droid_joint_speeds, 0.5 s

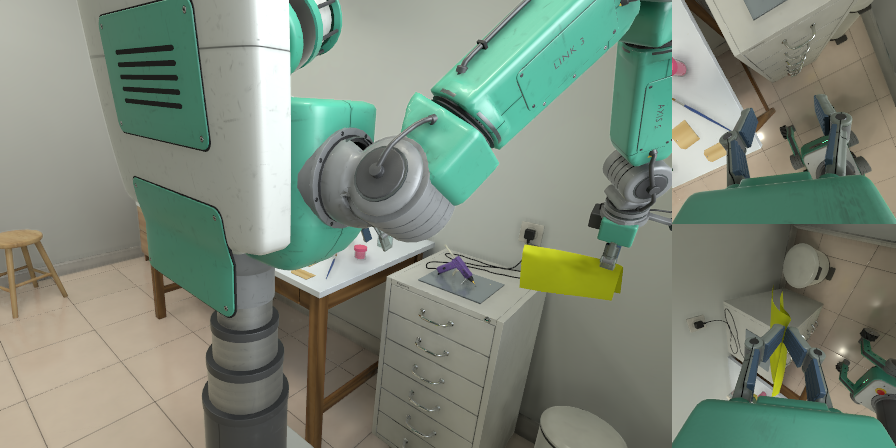R joints 151 25 -13 113 23 -7 -140, 531 -460 894, 50 7 -86, -87 0 -50, 3. L joints 102 20 68 119 64 65 92, 451 38 813, 39 -14 -91, -27 -96 3, 70. Torso joints 220. Base. Camera -372 -539 1170, 72 63 -30, 67 -74 5

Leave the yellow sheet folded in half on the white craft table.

[0.01, -0.03, 0.01, 0.01, 0.01, 0.01, 0.01, 0.99, 0.00, 0.02, 0.00, 0.02, -0.01, -0.01, 0.00, 0.40, 0.000, 0.017, 0.086, 0.001]
